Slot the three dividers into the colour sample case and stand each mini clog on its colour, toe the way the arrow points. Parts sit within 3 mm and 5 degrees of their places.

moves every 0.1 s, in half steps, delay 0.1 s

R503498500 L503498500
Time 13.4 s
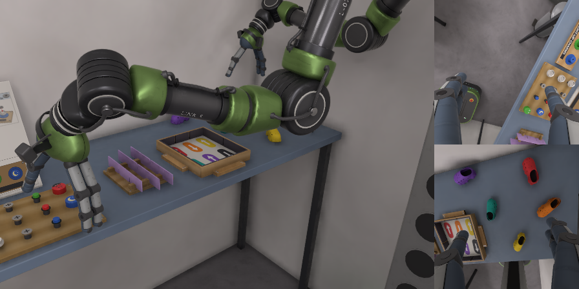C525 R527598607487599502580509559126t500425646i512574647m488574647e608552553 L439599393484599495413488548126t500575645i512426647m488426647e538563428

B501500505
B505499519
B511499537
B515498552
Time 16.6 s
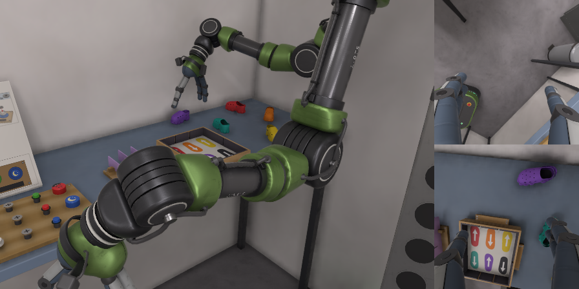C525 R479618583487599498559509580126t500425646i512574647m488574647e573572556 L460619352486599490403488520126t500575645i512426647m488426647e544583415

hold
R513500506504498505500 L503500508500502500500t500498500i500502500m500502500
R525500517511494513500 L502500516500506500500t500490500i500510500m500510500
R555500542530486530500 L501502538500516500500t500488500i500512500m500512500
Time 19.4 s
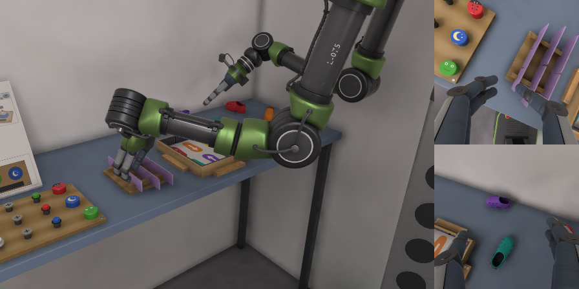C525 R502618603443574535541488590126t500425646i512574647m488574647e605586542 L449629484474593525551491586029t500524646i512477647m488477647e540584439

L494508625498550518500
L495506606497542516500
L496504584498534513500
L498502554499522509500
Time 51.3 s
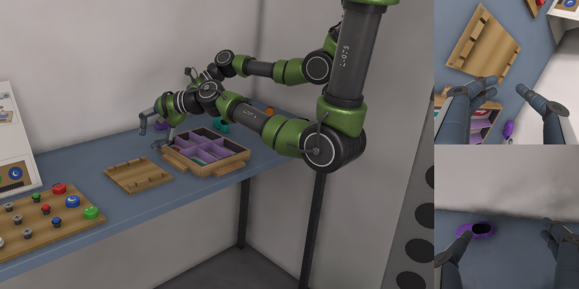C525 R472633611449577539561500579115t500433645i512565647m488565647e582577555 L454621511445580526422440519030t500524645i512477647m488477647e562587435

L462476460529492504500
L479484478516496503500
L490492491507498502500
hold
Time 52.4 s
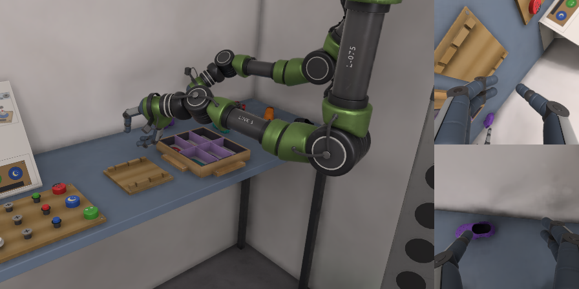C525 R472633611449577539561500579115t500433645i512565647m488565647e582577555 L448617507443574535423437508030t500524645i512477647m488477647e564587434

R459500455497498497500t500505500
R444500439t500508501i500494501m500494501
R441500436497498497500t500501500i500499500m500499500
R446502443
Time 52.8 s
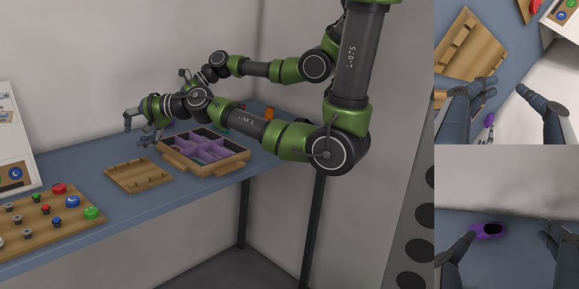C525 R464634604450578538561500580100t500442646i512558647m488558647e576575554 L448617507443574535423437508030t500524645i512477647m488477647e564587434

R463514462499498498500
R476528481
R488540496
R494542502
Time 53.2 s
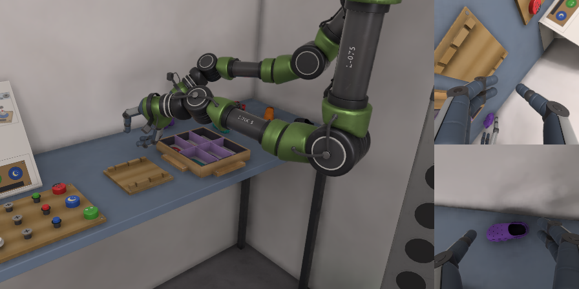C525 R458637598451579537560500580103t500440646i512559647m488559647e571572554 L448617507443574535423437508030t500524645i512477647m488477647e564587434

R499536503
R501526502
R502514499
hold
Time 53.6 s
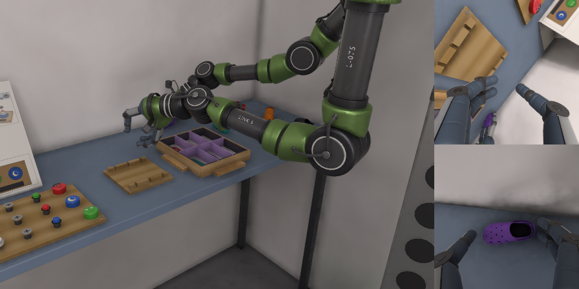C525 R457643598451579537560500580103t500440645i512559647m488559647e568570556 L448617507443574535423437508030t500524645i512477647m488477647e564587434

hold
hold
Rt500508500i500492500m500492500
R502500499t500512500i500489500m500489500
Rt500511500i500489500m500489500
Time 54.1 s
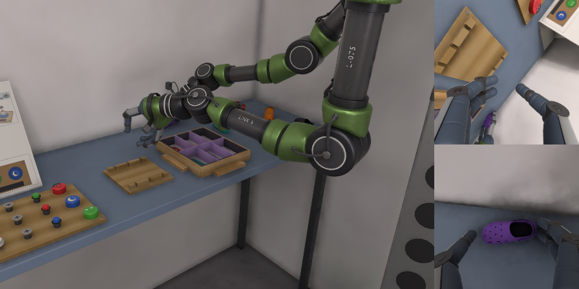C525 R457644598450579537560500580095t500444646i512555647m488555647e568569556 L448617507443574535423437508030t500524645i512477647m488477647e564587434

Rt500503500i500498500m500498500
Rt500506500i500496500m500496500
Rt500509500i500494500m500494500
Ri500493500
Rt500510500i500491500m500492500
hold
Rm500492500
hold
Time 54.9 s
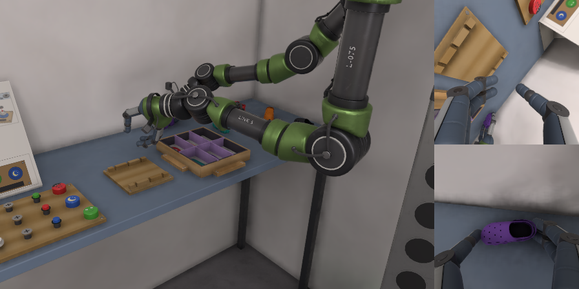C525 R457644598450579537560500580082t500451645i512550647m488549647e568569556 L448617507443574535423437508030t500524645i512477647m488477647e564587434

hold
R501496497
R501490497
R504486499500502500500
R506484498500504500500
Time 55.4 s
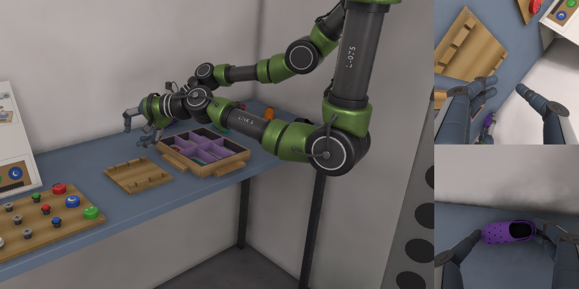C525 R457643598451579537560500580082t500451645i512550647m488549647e568570555 L448618507443574535423437508030t500524645i512477647m488477647e564587434

R511488496500514500500
R523492492500530500500
R534496488500548500500
R543496485500562500500
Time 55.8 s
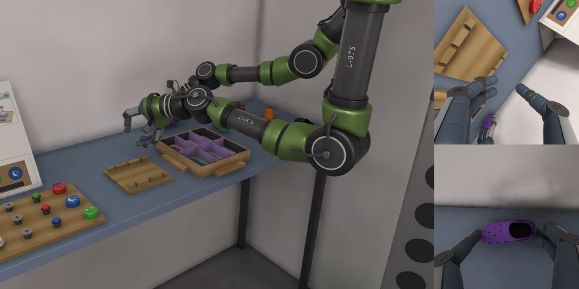C525 R460642598457579544571500570082t500451645i512550647m488549647e573574551 L448617507443574535423437508030t500524645i512477647m488477647e564587434

R547498483500570500500
R547496483501572502500
R543496485501568502500
R538496487501560502500
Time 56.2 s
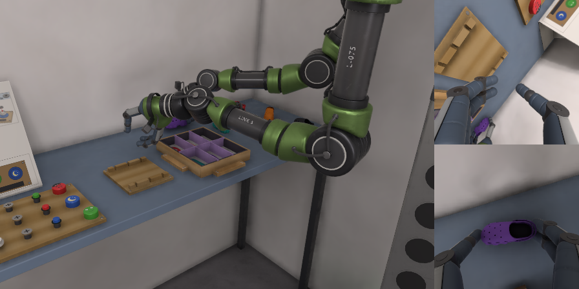C525 R468642595478579557593499537082t500451645i512550647m488549647e577577544 L448617506443574535423437508030t500524645i512477647m488477647e564587434

R528498490501548502500
R521504494501532502500
R514510497501518502500
R508512499
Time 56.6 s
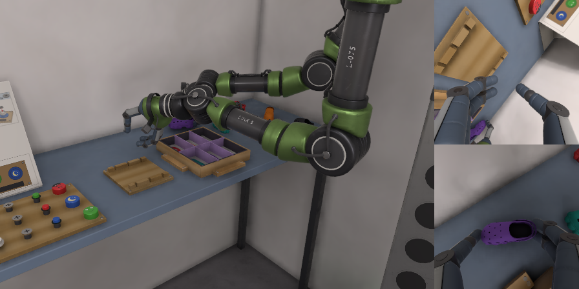C525 R472643594490579561599500515082t500451645i512550647m488549647e577577542 L448618507443574535423437508030t500524645i512477647m488477647e564587434

R504508499
hold
R502500499
hold
hold
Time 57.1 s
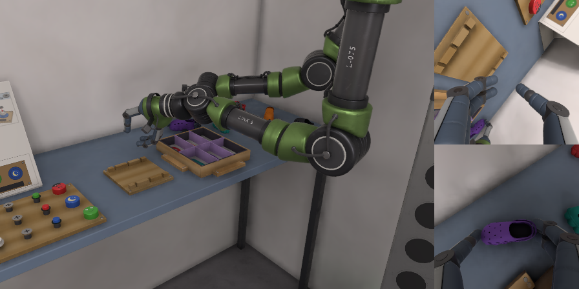C525 R473644594491579561599501514082t500451645i512550647m488549647e576577542 L448617507443574535423437508030t500524645i512477647m488477647e564587434

Rt500506500i500494500m500495500
R502500499t500501500i500499500m500499500
Rt500499500i500501500m500501500
Rt500498500i500503500m500503500
Rt500497500i500504500m500504500
Rt500494500i500505500m500505500
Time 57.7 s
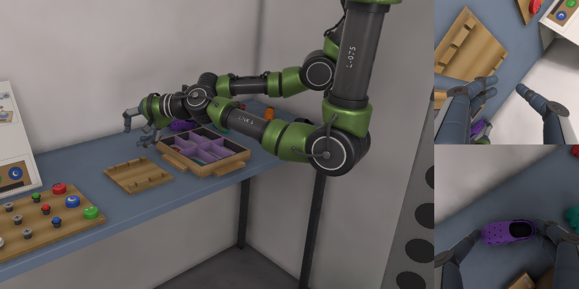C525 R473644594491579561599500514087t500448645i512553647m488552647e576577542 L448617507443574535423437508030t500524645i512477647m488477647e564587434

Rt500492500i500506500m500507500
hold
Rm500503500
hold
hold
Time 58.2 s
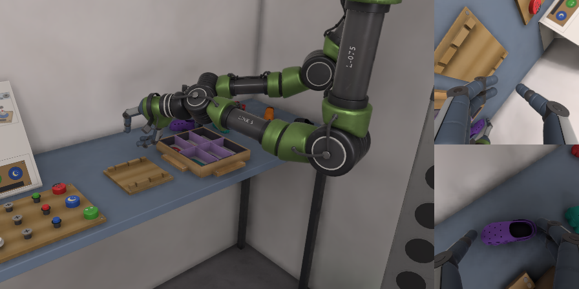C525 R473644594491579561599500514101t500440645i512558647m488558647e576577542 L448617507443574535423437508030t500524645i512477647m488477647e564587434

R502496499
R502492499
R502478499
R502462499
R503444501
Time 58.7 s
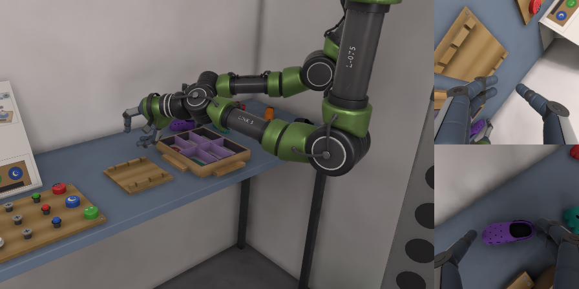C525 R473641594491579561599501514101t500440645i512558647m488558647e577578541 L448618507443574535423437508030t500524645i512477647m488477647e564587434

R503440501
R503456501
hold
hold
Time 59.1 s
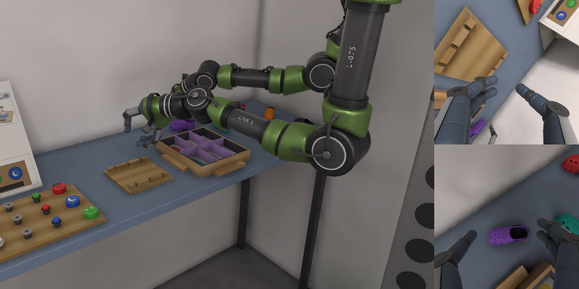C525 R473634594491579561599501514101t500440645i512558647m488558647e579578541 L448617506443574535423437508030t500524645i512477647m488477647e564587434

hold
R502486499499498498500t500502500i500498500m500498500
R502476499497494497500t500511500i500490500m500490500
R502478499494482494500t500513500i500488500m500488500
R503488501490468491500t500512500i500488500m500488500
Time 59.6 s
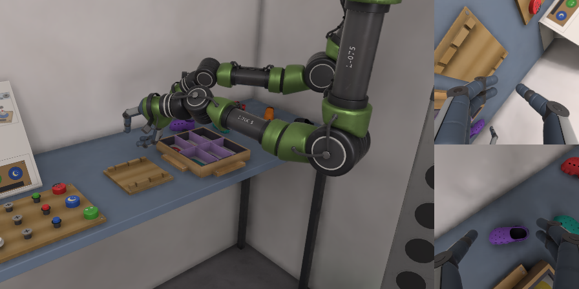C525 R473631594491580560599499516089t500447645i512553647m488553647e579578542 L448618507443574535423437508030t500524645i512477647m488477647e564587434

R503494501488450490500t500512500i500488500m500488500
R503496503485438488500t500512500i500488500m500488500
R503498503486428490500t500512500i500488500m500488500
R503498501487424492500t500502500i500498500m500498500
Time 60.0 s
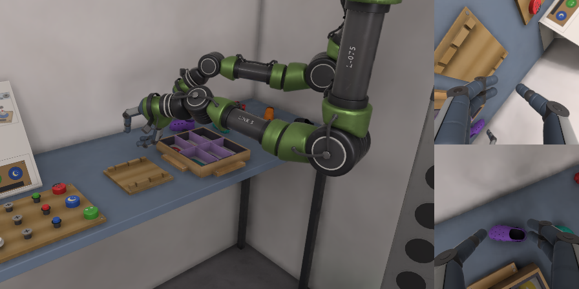C525 R473631594481585550590495544060t500462645i512538647m488538647e581579545 L448617507443574535423437508030t500524645i512477647m488477647e564587434

R501496502490422495500t500506499i500496499m500496499
R500496500493422498500t500501500i500499500m500499500
R501496502497422503500t500504500i500496500m500496500
R501498502500422506500
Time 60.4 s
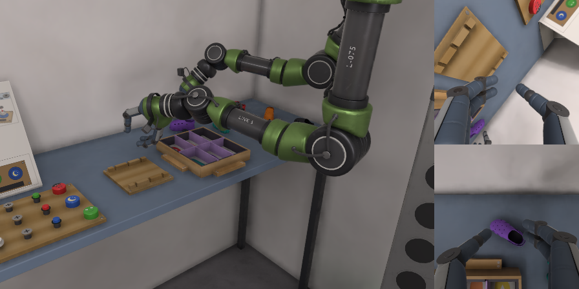C525 R473631594465588532561496579050t500467645i512534646m488534646e580577551 L448617507443574535423437508030t500524645i512477647m488477647e564587434

R501498504503422509500i500498500m500498500
R501498504507422513500t500506499i500496499m500496499
R503498501510424516500t500500501i500499500m500499500
R503498501511426519500t500499500
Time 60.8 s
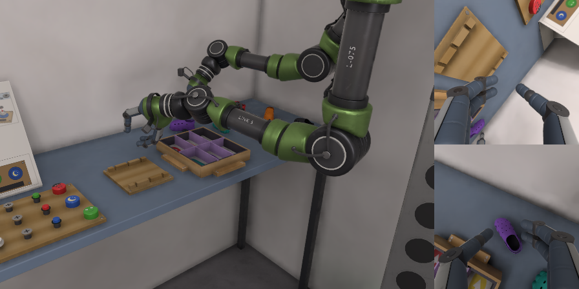C525 R472631594449585514520496598042t500471645i512530646m488530646e577574558 L448617507443574535423437508030t500524645i512477647m488477647e564587434

R503498501514430521500
R503500501514434522500
R502502499514444522500t500499500
R502502499513456519500
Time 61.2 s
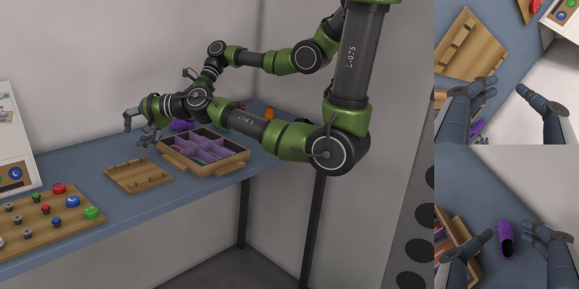C525 R472631594436577497480488597045t500469645i512531646m488531646e573570564 L448617507443574535423437508030t500524645i512477647m488477647e564587434

R502510499509472514500
R502514499505484509500
R502514499
hold
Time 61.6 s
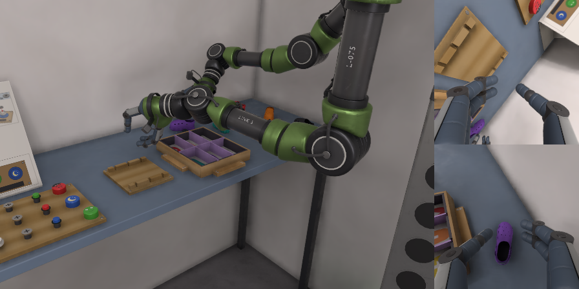C525 R472633594431572489466481592046t500468645i512531646m488531646e571568566 L448617507443574535423437508030t500524645i512477647m488477647e564587434

hold
hold
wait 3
R503516497t500505500i500495500m500495500
R502530495502500499500
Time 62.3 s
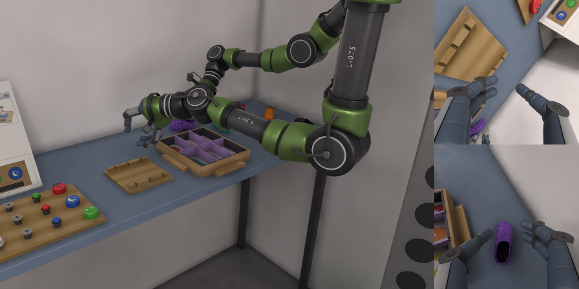C525 R472634594431572489465480592044t500469645i512530646m488530646e571567566 L448617507443574535423437508030t500524645i512477647m488477647e564587434

R502534495m500495500
R501526496t500504500i500495500m500495500
R501514497t500501500i500499500m500499500
Rt500505499i500497499m500497499
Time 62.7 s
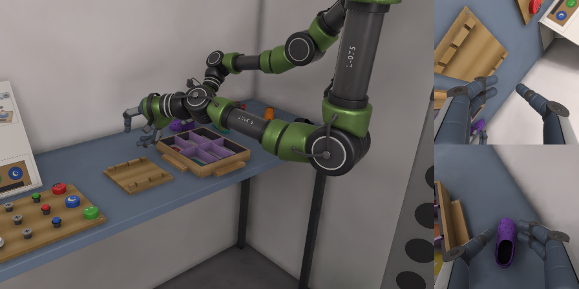C525 R472639594431572490465480592033t500475645i512525646m488524646e570566567 L448617507443574535423437508030t500524645i512477647m488477647e564587434

R502500499t500501500i500499500m500499500
Rt500503500i500497500m500497500
Rt500500501i500501500m500501500
Rt500504500i500498500m500498500
Rt500504500i500496500m500496500
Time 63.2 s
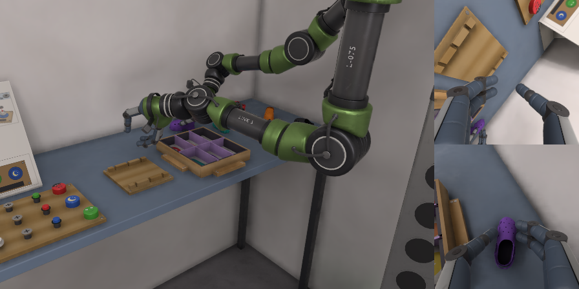C525 R472639594431572490465480592028t500478645i512523646m488523646e569566567 L448617507443574535423437508030t500524645i512477647m488477647e564587434

Rt500505500
R501500497i500496500m500496500
Rt500501500i500501500m500501500
R501494497t500503499i500499500m500498500
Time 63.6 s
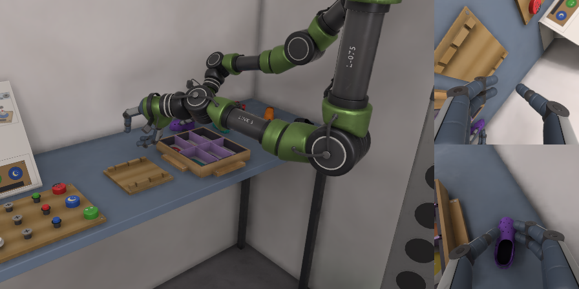C525 R472639594431572490465480592021t500481646i512519646m488520646e569566567 L448617507443574535423437508030t500524645i512477647m488477647e564587434

R504488499t500506497i500496499m500495498
R503474497t500508497i500494499m500492498
R504458492499502498500
R511444477499510496500t500507498i500496499m500491498
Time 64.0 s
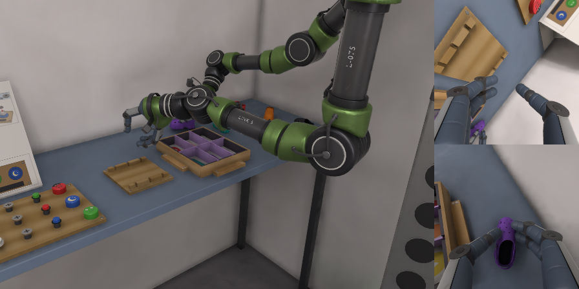C525 R472636594432572490465480592016t500484644i512515645m488520646e571567566 L448618507443574535423437508030t500524645i512477647m488477647e564587434

R521436457500520494500i500497499m500490497
R533440433499530492500m500489497
R542452411499540490500t500507498i500497499m500487496
R549468393499548490500t500508497i500497499
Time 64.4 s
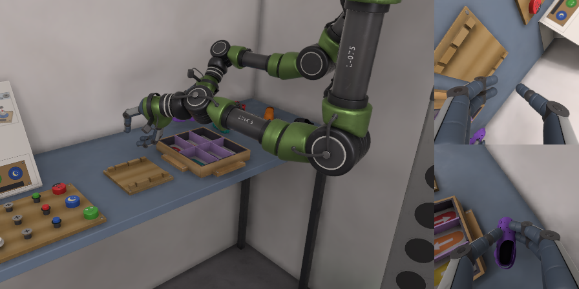C525 R476626585435576500479482596014t500485644i512512644m488520647e582577554 L448617507443574535423437508030t500524645i512477647m488477647e564587434

R554482385499554492500
R556490384501556496500m500487496
R556496384501556497500t500507498i500501500
R554498385503554501500t500506498m500488496
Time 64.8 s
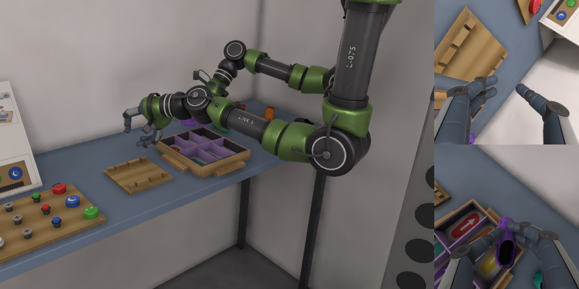C525 R486624566442578521510481598013t500485644i512510644m488520647e600585538 L448617506443574535423437508030t500524645i512477647m488477647e564587434

R554500385504554505500t500506499
R553502388505554507500t500505499i500501501m500489497
R552504390505552509500
R548504402506546511500i500501501m500491498
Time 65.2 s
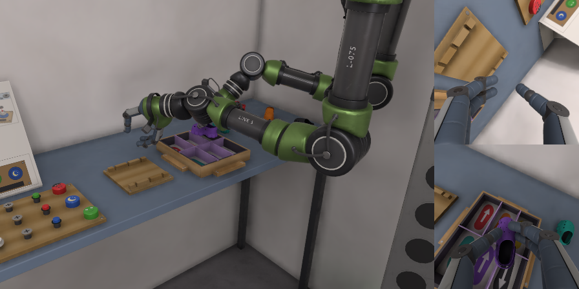C525 R495625547450576541541479589014t500485645i512511644m488520647e615587531 L448617506443574535423437508030t500524645i512477647m488477647e564587435

R539502418504538511500t500503499i500502501m500493498
R528506441503528509500t500502500i500503501m500494498
R519514464t500501500i500504501m500495498
R510518481501508504500t500501500
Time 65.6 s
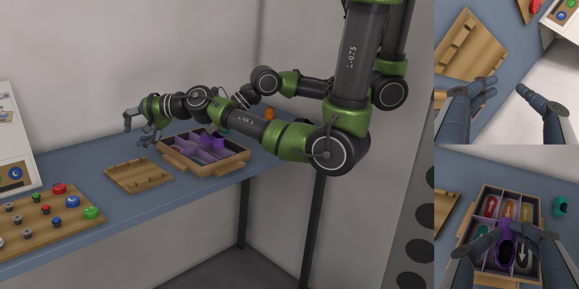C525 R500626535454572552558480579016t500483646i512514646m488519647e621587532 L448617506443574535423437508030t500524645i512477647m488477647e563587435

Rt500501500i500503501m500496499
Rm500497499
Rt500501499
Ri500501500
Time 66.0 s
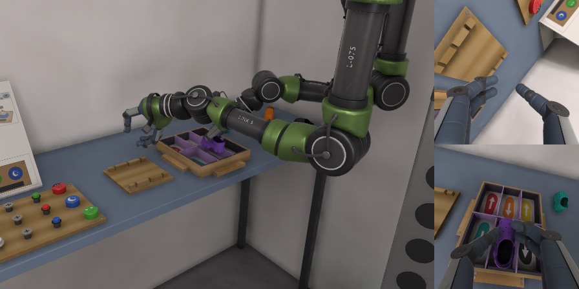C525 R500628535454572553559480578018t500482646i512517646m488519647e622587532 L448617507443574535423437508030t500524645i512477647m488477647e563587435

hold
Rt500503499i500499500m500496499
Rt500506498i500497499m500494498
Rt500509497i500494498m500491498
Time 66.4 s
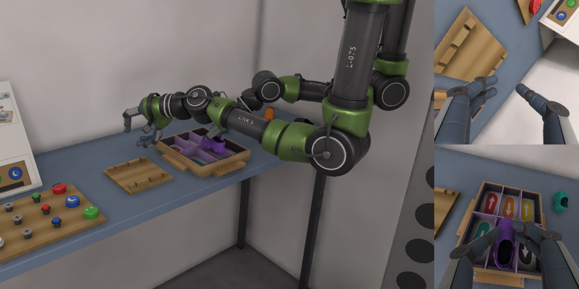C525 R500628535455572553559480578018t500483645i512516646m488519647e622587532 L448617507443574535423437508030t500524645i512477647m488477647e563587435

hold
Rt500506498i500498499
Rt500504499i500501500m500492498
R502500499t500501500i500503501m500494498
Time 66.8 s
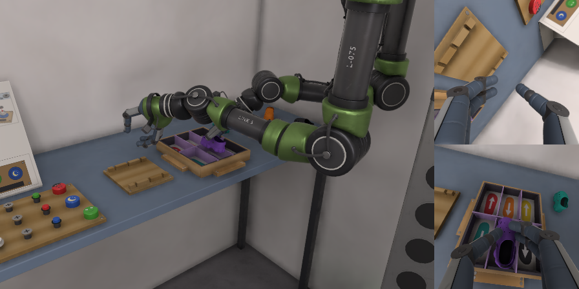C525 R500628535455572553559480578014t500485645i512512645m488520647e622587532 L448617507443574535423437508030t500524645i512477647m488477647e563587435

R502512499502504499500i500503501m500495498
R503524501506508498500t500501500i500503501
R501536502t500501500m500496499
R500540500i500502501m500497499
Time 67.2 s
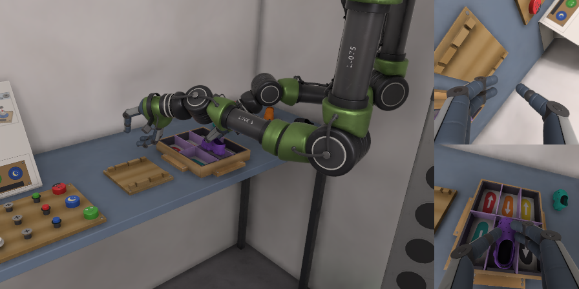C525 R501631535457571556561478576017t500483646i512515646m488519647e620587532 L448617507443574535423437508030t500524645i512477647m488477647e563587435

R502538499
R502530499t500501499
R504520499i500501500
R502512499
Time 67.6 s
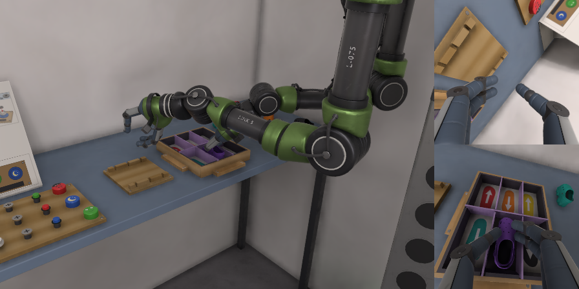C525 R500637535457571556561477576018t500483646i512517646m488519647e620587532 L448617507443574535423437508030t500524645i512477647m488477647e563587435

Rt500503499i500499500m500496499
Rt500506498i500497499m500494498
Rt500509497i500495498m500492497
Rt500508498
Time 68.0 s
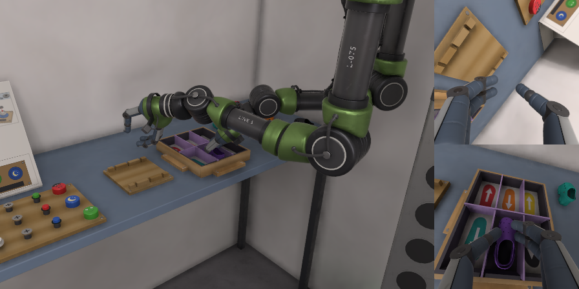C525 R500638535457571556561477576016t500484645i512514645m488519647e620587532 L448617506443574535423437508030t500524645i512477647m488477647e563587435

Rt500506498
Rt500504499i500500501m500492498
Rt500502499i500501500m500496499
R502502499t500500499m500499500
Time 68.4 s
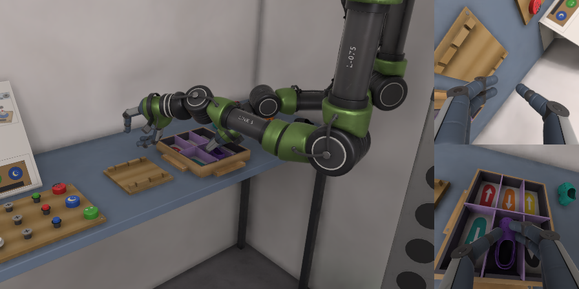C525 R500638535457571556561477576015t500485645i512513645m488520647e620587532 L448617506443574535423437508030t500524645i512477647m488477647e563587435

Rt500499500i500502500m500501500
R502498499t500498500i500503500m500503500
R502490499t500496500i500504500m500504500
R502484499t500490500i500509501m500508500
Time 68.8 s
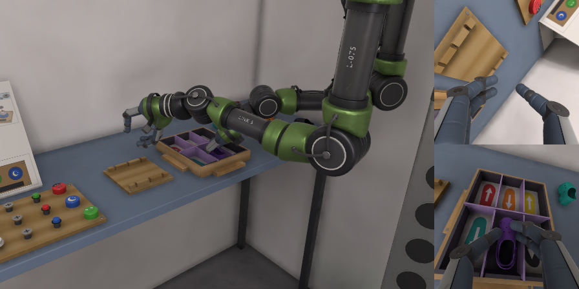C525 R500638535457571556561477576020t500482645i512516645m488522647e620587532 L448618507443574535423437508030t500524645i512477647m488477647e563587435

R503472501t500486501i500513502m500514500
R508462504502496499500i500512502m500507500
R517456513508488497500i500508501m500502500
R533462526517478494500
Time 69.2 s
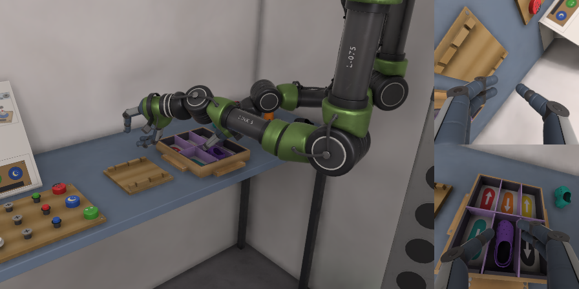C525 R501632536456571556559476577044t500469646i512528647m488532647e622587532 L448617507443574535423437508030t500524645i512477647m488477647e563587435

R553470542526464489500i500502500
R571480557535454485500m500499500
R583486566542446481500
R587488571545444478500
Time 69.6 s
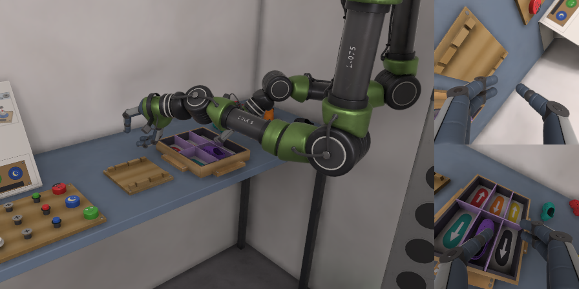C525 R512628544448564556537458583045t500468646i512530647m488531647e634585532 L448617507443574535423437508030t500524645i512477647m488477647e563587435

R590488572546444475500
R590490572547444471500
R590490572545446467500
R588492573546446462500
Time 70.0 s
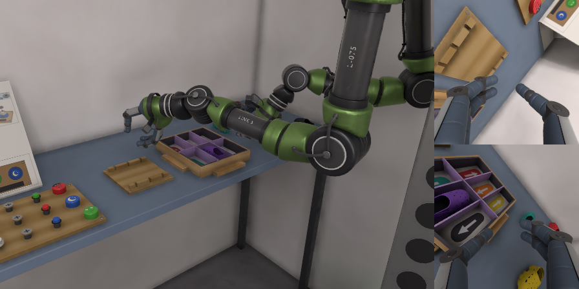C525 R527626557439559554501433574045t500468646i512530647m488531647e646582527 L448617507443574535423437508030t500524645i512477647m488477647e563587435

R588492575543448459500
R588496575541448454500
R588496575537448449500
R588500575533446444500
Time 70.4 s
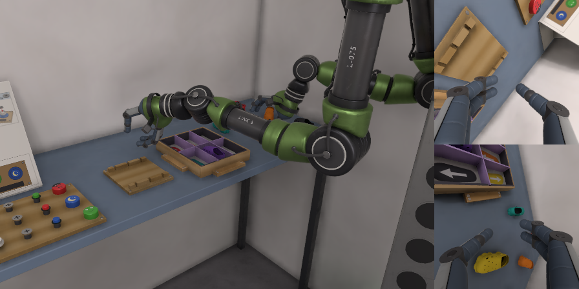C525 R541625569438562548462423551045t500468646i512530647m488531647e649580518 L448617507443574535423437508030t500524645i512477647m488477647e563587435

R586502575528444441500
R585504578522442437500
R585506578516440433500
R585508578511436430500
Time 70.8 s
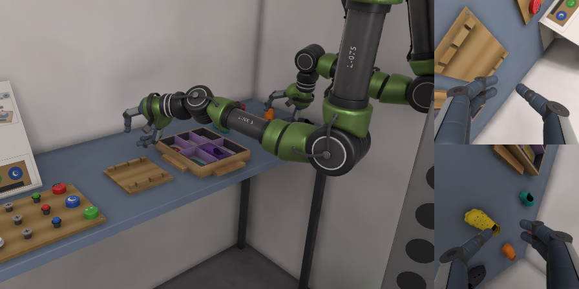C525 R556626582447576537424438520045t500468646i512530647m488531647e641582513 L448617507443574535423437508030t500524645i512477647m488477647e563587435

R586510580504432428500
R586510580498428429500
R583510579492426431500
R581510577487426433500
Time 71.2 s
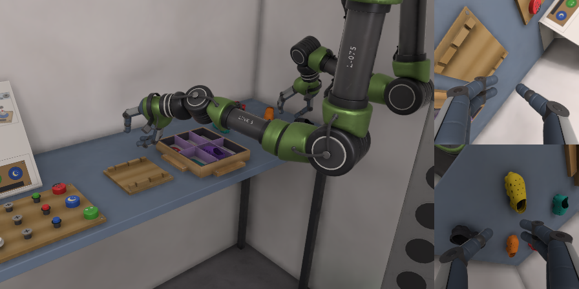C525 R571629595470593519405473483045t500468646i512530647m488531647e629585518 L448617507443574535423437508030t500524645i512477647m488477647e563587435

R572508570483432440500
R561504559482442451500
R543508544485458465500
R527522527490474478500
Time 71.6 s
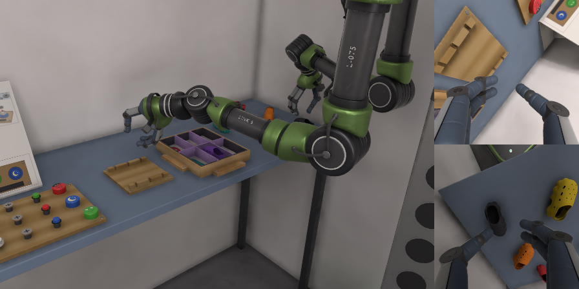C525 R583630605495600502413497451045t500468646i512530647m488531647e621587526 L448617507443574535423437508030t500524645i512477647m488477647e563587435

R513526512496486489500
hold
R503508501
hold
